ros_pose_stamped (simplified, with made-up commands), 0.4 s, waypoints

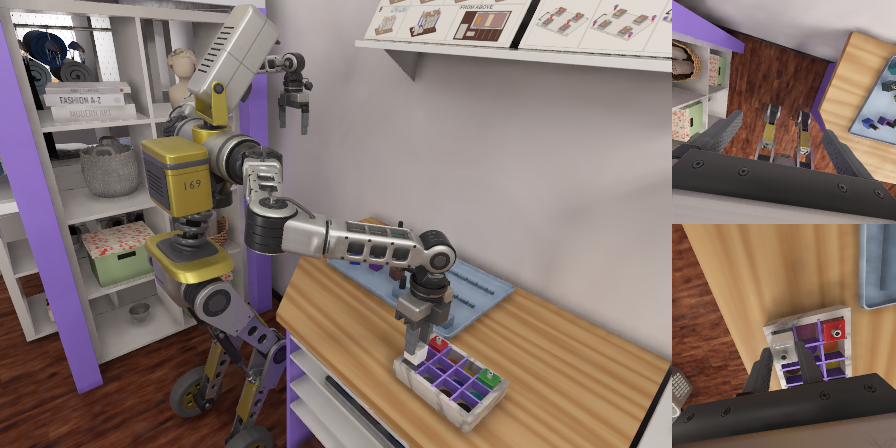R 96 -678 89, -1 0 -100, 100 -5 -1, 33. L 391 101 334, 0 0 -100, 0 -100 0, 110. Base. Camera -453 -981 628, 64 64 -43, 72 -69 5
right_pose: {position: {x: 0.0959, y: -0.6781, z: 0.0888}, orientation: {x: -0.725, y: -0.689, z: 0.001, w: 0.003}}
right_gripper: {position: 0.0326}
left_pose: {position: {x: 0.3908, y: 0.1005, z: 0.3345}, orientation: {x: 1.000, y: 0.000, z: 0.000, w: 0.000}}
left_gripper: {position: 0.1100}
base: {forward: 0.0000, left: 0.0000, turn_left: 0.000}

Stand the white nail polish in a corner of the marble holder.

right_pose: {position: {x: 0.0956, y: -0.6782, z: 0.0796}, orientation: {x: -0.725, y: -0.689, z: 0.001, w: 0.003}}
right_gripper: {position: 0.0003}
left_pose: {position: {x: 0.3908, y: 0.1011, z: 0.3345}, orientation: {x: 1.000, y: 0.000, z: 0.000, w: 0.000}}
base: {forward: -0.0001, left: 0.0000, turn_left: 0.000}
